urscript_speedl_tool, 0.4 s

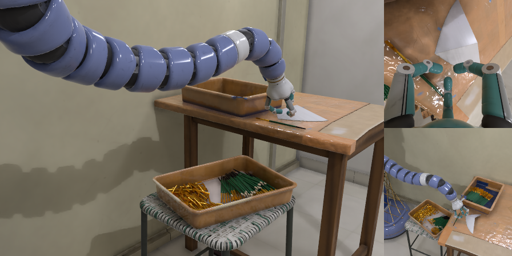R 339 338 1295, 38 84 39, 91 -27 -30, 24, tips 0 -20 133, 17 10 133, -17 10 133. Camera 1124, 0 29 96, 100 0 0

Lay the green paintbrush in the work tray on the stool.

speedl(in_tool([-0.009, -0.003, 0.018, 0.00, 0.00, 0.00]), a=5)
rq_move(212)
set_thumb([0.000, 0.000, 0.000])
set_index([0.000, 0.000, 0.000])
set_middle([0.000, 0.000, 0.000])
